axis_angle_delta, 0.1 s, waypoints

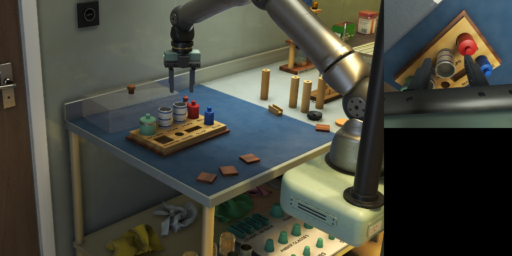R 679 15 125, -5 4 -100, -59 -81 0, 51. Camera -627 1219 738, 66 -64 -39, -68 -73 3

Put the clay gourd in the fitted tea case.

position: 4.7 -5.1 0.2; rotation: -0.54 -0.68 0.50 4.3; gripper: 3.4
